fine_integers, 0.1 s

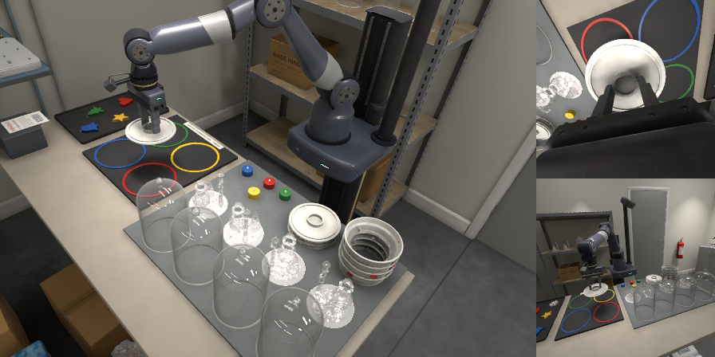R 587 -254 166, 0 0 -100, 1 -100 0, 44. Base. Camera 1031 569 763, -58 -49 -65, -69 72 8
58746,-25416,16587,31408,149,25,4387,0,0,0

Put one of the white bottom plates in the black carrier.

60692,-31166,14700,31351,137,78,3411,15,-13,3
